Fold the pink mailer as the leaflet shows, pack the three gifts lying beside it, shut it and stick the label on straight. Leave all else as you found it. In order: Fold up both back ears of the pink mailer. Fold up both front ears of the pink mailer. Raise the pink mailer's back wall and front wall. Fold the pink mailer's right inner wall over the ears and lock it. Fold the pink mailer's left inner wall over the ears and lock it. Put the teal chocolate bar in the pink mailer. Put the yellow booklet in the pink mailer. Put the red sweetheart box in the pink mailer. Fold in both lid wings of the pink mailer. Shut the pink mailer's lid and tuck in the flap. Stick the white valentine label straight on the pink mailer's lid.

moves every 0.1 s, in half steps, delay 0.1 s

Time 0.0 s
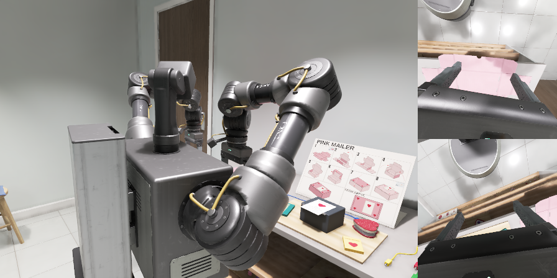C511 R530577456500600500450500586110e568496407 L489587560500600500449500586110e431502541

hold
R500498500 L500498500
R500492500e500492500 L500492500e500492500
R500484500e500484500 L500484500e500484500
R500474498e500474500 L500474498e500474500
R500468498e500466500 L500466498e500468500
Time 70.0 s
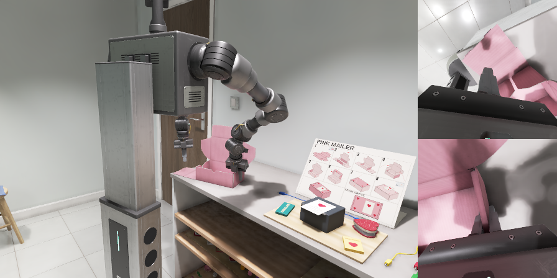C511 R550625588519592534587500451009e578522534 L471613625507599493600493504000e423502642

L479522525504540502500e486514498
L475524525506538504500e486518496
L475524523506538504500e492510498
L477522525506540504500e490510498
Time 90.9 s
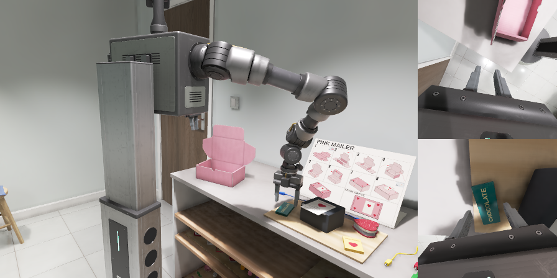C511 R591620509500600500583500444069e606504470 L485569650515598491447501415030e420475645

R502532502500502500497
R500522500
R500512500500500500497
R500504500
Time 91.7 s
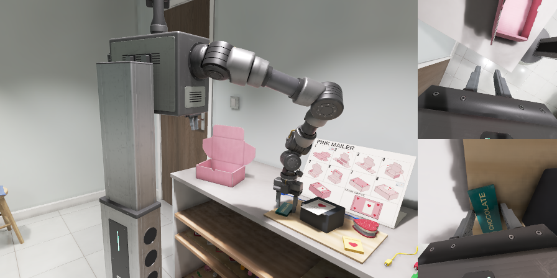C511 R591627509500600500582500443058e605509473 L485569650515598491447501415030e420475645

R500500500500500500497
hold
R500500500500500500497
hold
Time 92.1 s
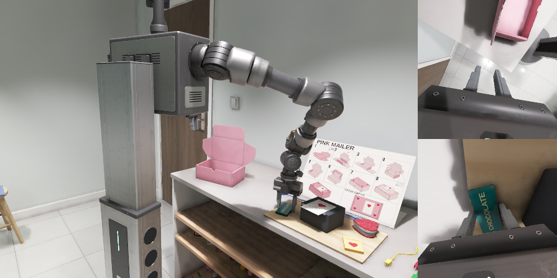C511 R591627509500600500582500443052e605509472 L486569650515598491447501415030e420475645

R500500500500500500497
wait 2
R500500500500500500496
R500500500500500500509
R500494500
R498482500
R500460500
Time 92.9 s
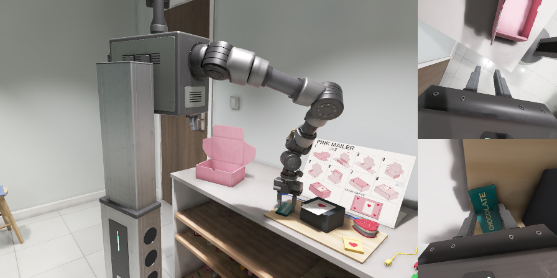C511 R591627509500600500582500443049e605508472 L486569650515598491447501415030e420475645

R500436500
R498414500
R498396502
R489404516498508500500e512446494
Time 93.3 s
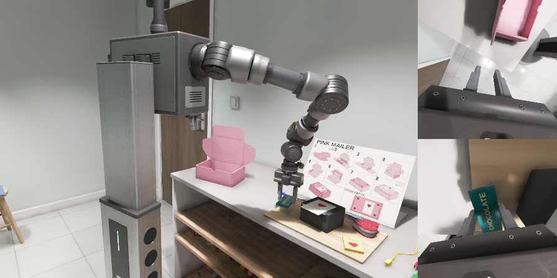C511 R591615509500600500582500443049e607501468 L486569650515598491447501415030e420475645

R467430545498522500500
R450464570498532500500
R441488584498538500500
R439498586500540500500
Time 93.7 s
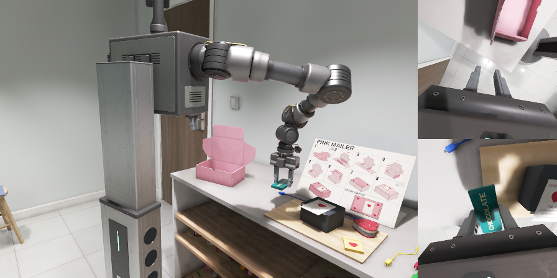C511 R584600519500600500572500431049e609496477 L485568650515598492447501415030e420475645

R439502584500540500500
R439502584500540500500
R439502584500540500500e477520605
R439502584500540500500e471516603
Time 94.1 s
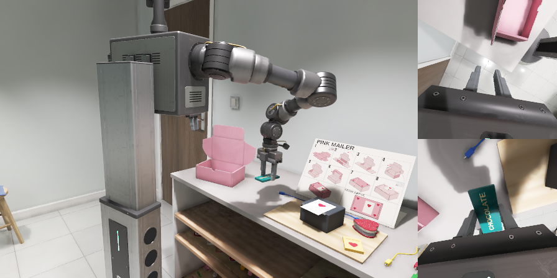C511 R574601534500600500553500415049e606501493 L486569650515598491447501415030e420475645

R439502586500540500500
R439500586500540500500
R439500584500540500500
R439500582500540500500
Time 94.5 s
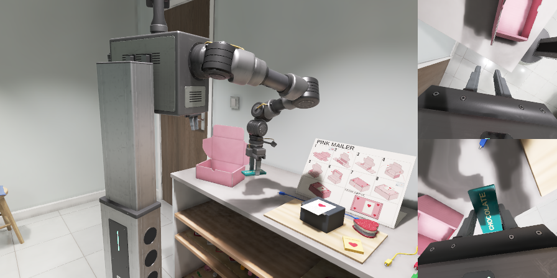C511 R561601551500600500527500404049e600504513 L486569650515598491447501415030e420475645

R439500584500540500500
R439500584500542500500
R437500586502542500500e439500584
R439500584502540500500e435488586
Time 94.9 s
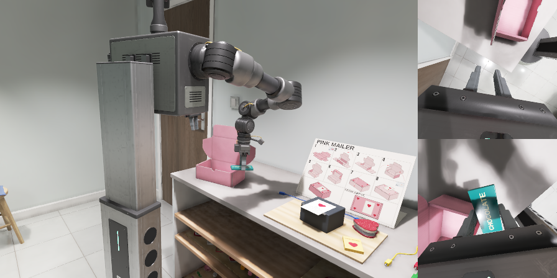C511 R549601568500600499499499400049e589508530 L486568650515598492447501415030e420475645

R441498586500540500500e431490580
R439498586500540500500
R439498584500540500500
R441510580502538498500
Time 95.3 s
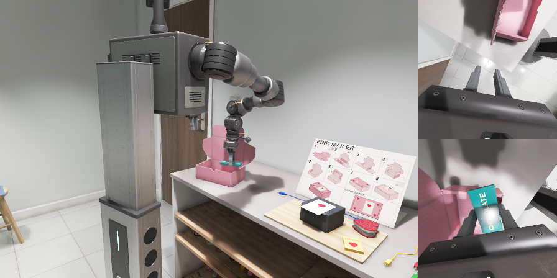C511 R536601586499600499471499404049e575507546 L485569650515598491447501415030e420475645

R444530576502536498500
R456554561502528500500
R475576535500516500500
R492580512502506500500
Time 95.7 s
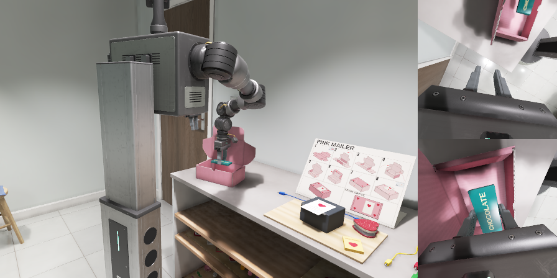C511 R525607601500600499448499414049e557512556 L485569650515598491447501415030e420475645

R502564500
R504538498
R502516498
hold
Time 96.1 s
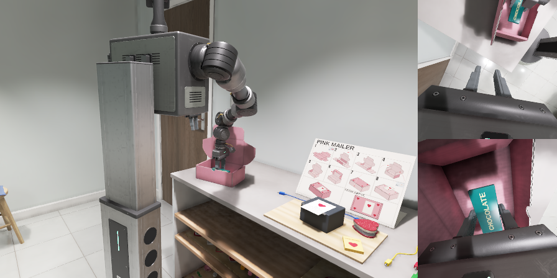C511 R524619602500600500446500416049e550519556 L486569650515598491447501415030e420475645

hold
hold
R502510498
R502522498
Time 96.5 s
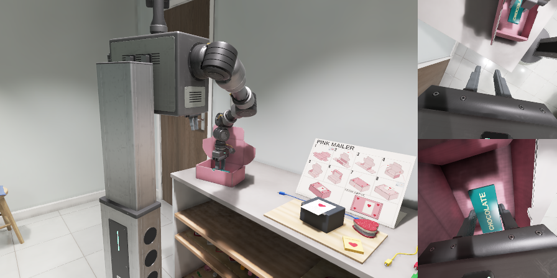C511 R524620602500600500446500416049e549520556 L485569650515598491447501415030e420475645

R500532498
R500534502
R500530500
R498522500500500500515
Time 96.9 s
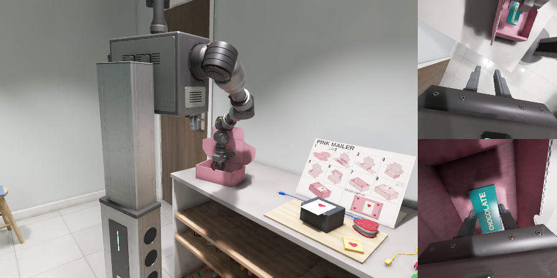C511 R524626602500600500446500416049e546523556 L486569650515598491447501415030e420475645

R500512500
hold
hold
hold
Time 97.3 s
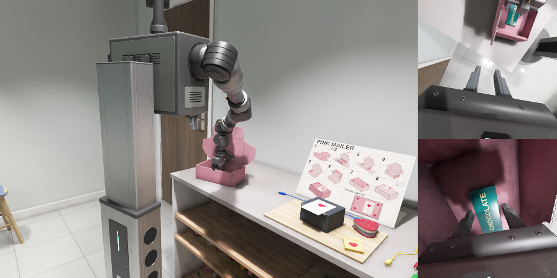C511 R524629602500600500446500416064e543525555 L485569650515598491447501415030e420475645

hold
R500486500
R500470500
R500442500
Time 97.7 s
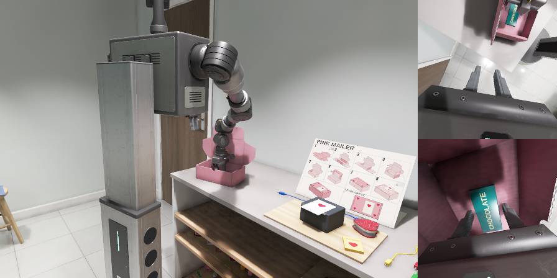C511 R524627602500600500446500416064e544524555 L485569650515598491447501415030e420475645

R500418498
R502398498
R506392492498502500500
R525414465498510500500e568440490
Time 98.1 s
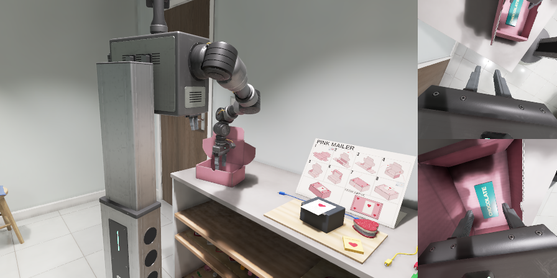C511 R524610602500600501446500416064e553517556 L486569650515598491447501415030e420475645

R544444437498518500500e587444469
R559476410498522500500e594462451
R565494402498524502505e592482437
R569502400498524500500
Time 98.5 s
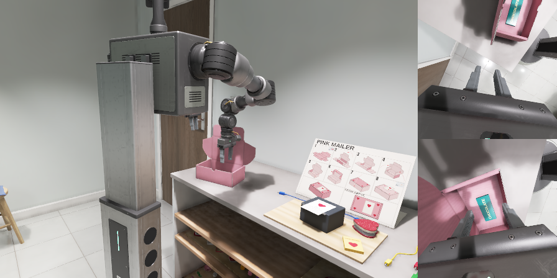C511 R533600589500600500436500423064e569506551 L485569650515598491447501415030e420475645

R565502402500524500500
R565502404500524500500
R565502404498524500500
R565502404498524500500
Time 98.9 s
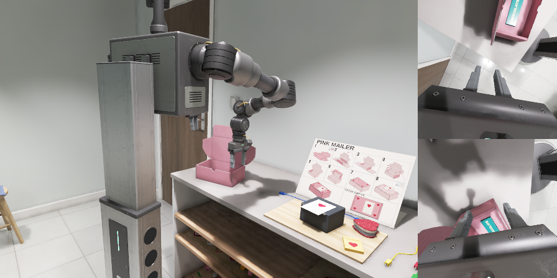C511 R547600569500600500424500435069e586506535 L485569650515598491447501415030e420475645

R565502402498524500510
R565502402500524500500e557490396
R565502404500524500500 Le502492500
R565500406500524500500
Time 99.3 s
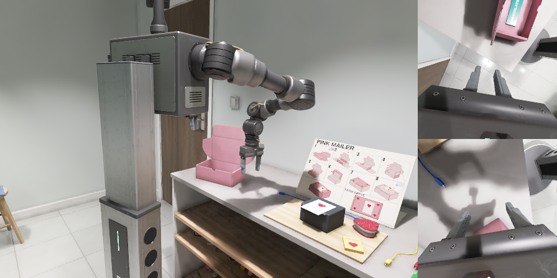C511 R562601548500600500413500450079e601505509 L486569650515598491447501415030e420475645

R565502404498524502500
R565502404500524500500
R565502404500524500500
R567500404500524500500
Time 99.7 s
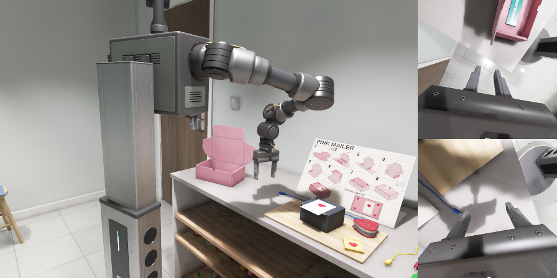C511 R575601528500600500406500466079e607502485 L486569650515598491447501415030e420474645

R567500404500524500500
R565500404500524500500
R563498406500524500500e495464396
R565498406500524500500
